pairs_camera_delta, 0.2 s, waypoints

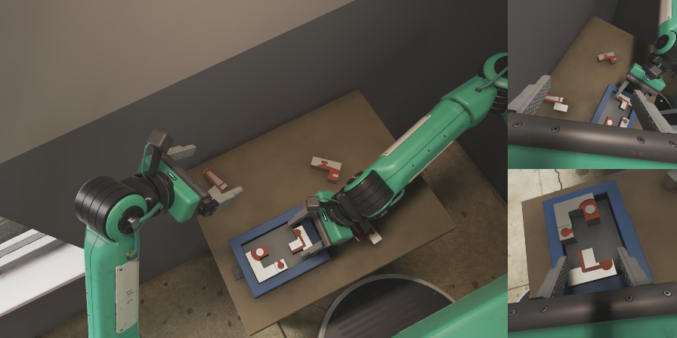R 106 155 912, -56 52 65, -33 -86 40, 66. L -75 5 703, 56 -23 80, 71 62 -33, 110. Camera 981, -10 -38 -92

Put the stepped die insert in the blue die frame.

R: position x=-22 y=-11 z=+7 rotation rx=+1.0 ry=+3.0 rz=+9.0 | L: position x=+0 y=+0 z=+0
